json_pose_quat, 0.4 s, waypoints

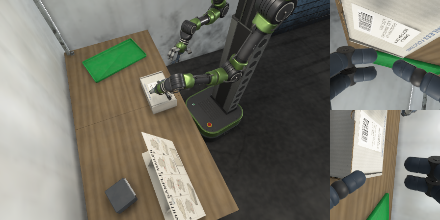R 411 -107 169, 88 33 -34, 32 12 94, 42, tips 0 -30 129, 12 29 131, -12 29 131. L 569 8 151, -12 -70 -71, 98 1 -18, 16, tips 0 17 129, 12 -17 130, -12 -16 131. Base. Camera 868 704 1114, -22 -47 -86, -87 50 -5
{"right": {"position": [0.411, -0.107, 0.169], "rotation": [0.325, 0.468, 0.673, 0.471], "gripper": 0.042, "thumb": [0.000, -0.030, 0.129], "index": [0.012, 0.029, 0.131], "middle": [-0.012, 0.029, 0.131]}, "left": {"position": [0.569, 0.008, 0.151], "rotation": [0.205, 0.623, 0.682, -0.323], "gripper": 0.016, "thumb": [0.000, 0.017, 0.129], "index": [0.012, -0.017, 0.130], "middle": [-0.012, -0.016, 0.131]}, "base": [0.000, 0.000, 0.000]}

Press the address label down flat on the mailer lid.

{"right": {"position": [0.411, -0.107, 0.170], "gripper": 0.041, "thumb": [0.000, -0.029, 0.130]}, "left": {"position": [0.595, -0.037, 0.106], "rotation": [0.207, 0.623, 0.683, -0.321], "gripper": 0.006, "thumb": [0.000, 0.012, 0.128], "index": [0.012, -0.012, 0.130], "middle": [-0.012, -0.012, 0.130]}}
